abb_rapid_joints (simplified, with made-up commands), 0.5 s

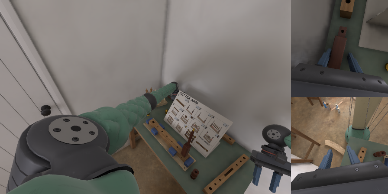R joints 87 34 -108 106 113 -100 48, 590 -131 248, -62 -26 -74, -39 92 0, 46. L joints 56 27 -34 25 70 -80 64, 977 514 21, 6 -43 -90, -99 12 -12, 52. Torso joints 822. Base. Camera 126 66 833, 52 59 -62, 74 -67 -1
T_ROB_R: MoveAbsJ [86.7,34.4,-108.2,106.0,112.6,-99.6,47.9], v10, fine, tool0;
T_ROB_R: g_MoveTo 45.6;
T_ROB_L: MoveAbsJ [55.7,27.4,-33.9,24.8,70.2,-79.7,63.6], v10, fine, tool0;
T_ROB_L: g_MoveTo 52.5;
Set_torso [821.8];
Set_base [0.0,0.0,0.0];

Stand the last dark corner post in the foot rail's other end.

T_ROB_L: MoveAbsJ [56.6,26.9,-34.0,22.8,70.2,-79.9,62.5], v20, fine, tool0;
T_ROB_L: g_MoveTo 12.5;
